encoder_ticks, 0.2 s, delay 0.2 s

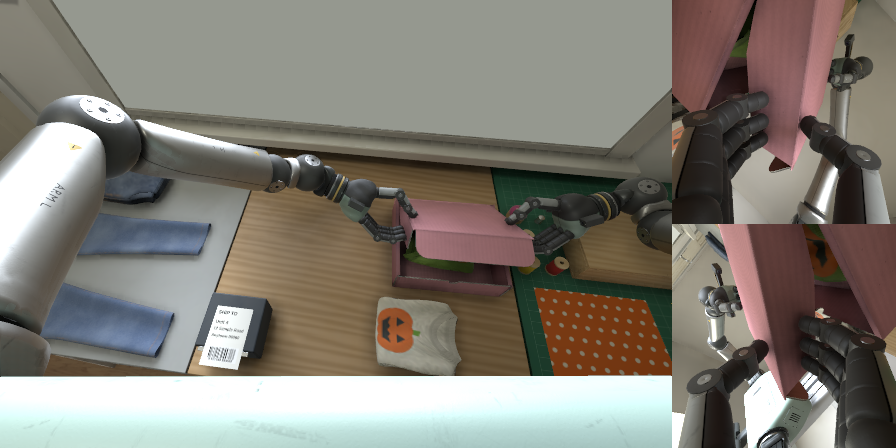R joints 69 62 -125 56 56 93 -46, 461 -387 149, -15 94 -31, -63 -33 -70, 30, tips 0 -25 145, 23 23 146, 0 23 147, -23 24 147. L joints 84 14 -132 77 20 41 -66, 483 -150 148, -32 -89 -32, 49 -45 75, 30, tips 0 25 145, 23 -23 147, 0 -23 146, -23 -23 147. Torso joints 750. Base. Head 0 57. Camera 125 -3 703, 54 0 -84, 0 -100 0
2832,2756,622,2681,2684,3106,1529,30,0,-25,145,23,23,146,0,23,147,-23,24,147,3000,2208,552,2930,2278,2517,1295,30,0,25,145,23,-23,147,0,-23,146,-23,-23,147,750,0,0,2048,2047,2699

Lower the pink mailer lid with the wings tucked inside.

2850,2733,522,2666,2798,3049,1524,31,0,-25,145,23,24,146,0,23,146,-23,24,147,3008,2210,549,2968,2223,2461,1177,30,0,24,145,23,-23,147,0,-23,147,-23,-23,147,751,0,0,2048,2047,2699
